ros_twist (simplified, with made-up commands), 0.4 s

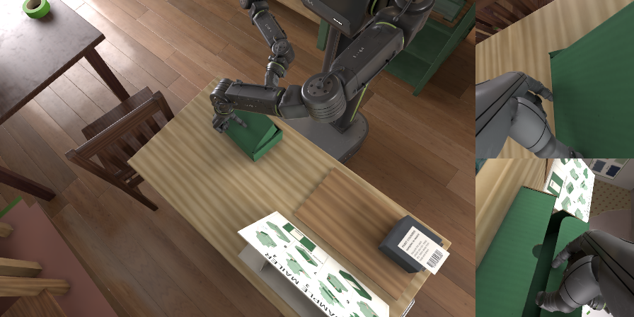R 393 -30 87, 88 -23 -40, 34 92 20, 24, tips 12 14 104, 13 64 105, 6 37 62, -9 34 55, -18 33 50. L 513 -13 84, -23 42 -88, -53 70 48, 53, tips 13 8 103, 13 -80 106, 5 -36 62, -9 -34 56, -18 -33 50. Base. Camera 762 471 1071, -17 -36 -92, -76 65 -11

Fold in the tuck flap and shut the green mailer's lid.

right_twist: {linear: {x: 0.000, y: 0.000, z: 0.000}, angular: {x: 0.00, y: 0.00, z: 0.00}}
right_gripper: {position: 0.025}
right_thumb: {thumb_x: 0.000, thumb_y: 0.000, thumb_z: 0.000}
right_index: {index_x: 0.000, index_y: 0.000, index_z: 0.000}
right_middle: {middle_x: 0.000, middle_y: 0.000, middle_z: 0.000}
right_ring: {ring_x: 0.000, ring_y: 0.000, ring_z: 0.000}
right_little: {little_x: 0.000, little_y: 0.000, little_z: 0.000}
left_twist: {linear: {x: 0.000, y: 0.000, z: 0.000}, angular: {x: 0.00, y: 0.00, z: 0.00}}
left_gripper: {position: 0.050}
left_thumb: {thumb_x: 0.003, thumb_y: -0.001, thumb_z: 0.001}
left_index: {index_x: 0.000, index_y: 0.000, index_z: 0.000}
left_middle: {middle_x: 0.000, middle_y: 0.000, middle_z: 0.000}
left_ring: {ring_x: 0.000, ring_y: 0.000, ring_z: 0.000}
left_little: {little_x: 0.000, little_y: 0.000, little_z: 0.000}
cmd_vel: {linear: {x: 0.000, y: 0.000}, angular: {z: 0.000}}
